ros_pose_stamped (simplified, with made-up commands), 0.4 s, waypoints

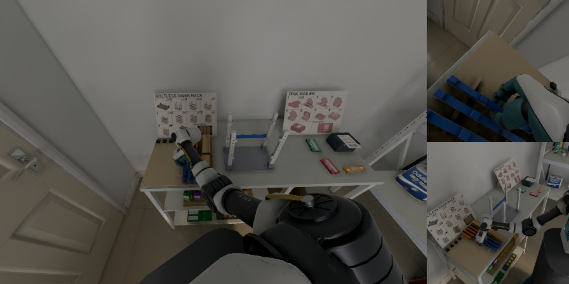R 560 -163 37, -10 -17 -98, 49 85 -19, 9, tips 15 34 124, 24 58 125, 6 58 125, -10 40 65, -21 39 59. Base. Camera 61 -46 712, 59 -37 -71, -53 -85 0
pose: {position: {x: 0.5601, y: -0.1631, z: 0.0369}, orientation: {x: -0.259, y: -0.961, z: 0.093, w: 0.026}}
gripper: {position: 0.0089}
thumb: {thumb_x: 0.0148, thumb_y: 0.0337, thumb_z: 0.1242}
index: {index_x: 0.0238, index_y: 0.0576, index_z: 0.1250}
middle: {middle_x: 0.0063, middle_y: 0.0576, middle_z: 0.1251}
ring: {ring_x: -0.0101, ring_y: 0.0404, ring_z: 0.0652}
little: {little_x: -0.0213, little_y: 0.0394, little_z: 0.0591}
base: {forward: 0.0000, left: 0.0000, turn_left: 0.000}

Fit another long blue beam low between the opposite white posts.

pose: {position: {x: 0.5600, y: -0.1626, z: 0.0501}, orientation: {x: -0.262, y: -0.960, z: 0.093, w: 0.025}}
gripper: {position: 0.0000}
thumb: {thumb_x: 0.0168, thumb_y: 0.0517, thumb_z: 0.1183}
index: {index_x: 0.0222, index_y: 0.0496, index_z: 0.1226}
middle: {middle_x: 0.0058, middle_y: 0.0492, middle_z: 0.1218}
ring: {ring_x: -0.0101, ring_y: 0.0404, ring_z: 0.0609}
little: {little_x: -0.0204, little_y: 0.0399, little_z: 0.0552}
base: {forward: -0.0002, left: 0.0002, turn_left: 0.000}
